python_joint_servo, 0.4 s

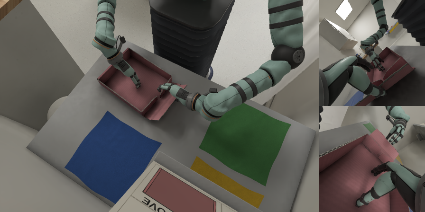R joints 24 21 -30 92 76 -81 -19, 419 -66 814, 1 2 -100, 26 97 2, 77, tips 13 -6 105, 18 84 105, 3 84 105. L joints 31 44 -38 85 136 -69 -64, 430 128 886, 0 -48 -88, 0 88 -48, 60, tips 14 -3 105, 17 -75 105, 3 -76 105. Torso joints 314. Base. Camera 718 282 1598, -30 -21 -93, -51 86 -3
right.servo_j([0.415, 0.372, -0.527, 1.610, 1.332, -1.410, -0.327])
right.gripper.move(0.077)
right.move_thumb(0.013, -0.006, 0.105)
right.move_index(0.018, 0.084, 0.105)
right.move_middle(0.003, 0.084, 0.105)
left.servo_j([0.536, 0.772, -0.667, 1.480, 2.377, -1.208, -1.115])
left.gripper.move(0.060)
left.move_thumb(0.014, -0.003, 0.105)
left.move_index(0.017, -0.075, 0.105)
left.move_middle(0.003, -0.076, 0.105)
torso.move(0.314)
base.move(0.000, 0.000, 0.000)

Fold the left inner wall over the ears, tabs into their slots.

right.servo_j([0.419, 0.367, -0.534, 1.593, 1.325, -1.415, -0.323])
right.gripper.move(0.079)
right.move_thumb(0.014, -0.006, 0.105)
right.move_middle(0.003, 0.088, 0.106)
left.servo_j([0.666, 0.794, -0.781, 1.559, 2.229, -1.184, -0.922])
left.gripper.move(0.057)
left.move_thumb(0.012, -0.006, 0.105)
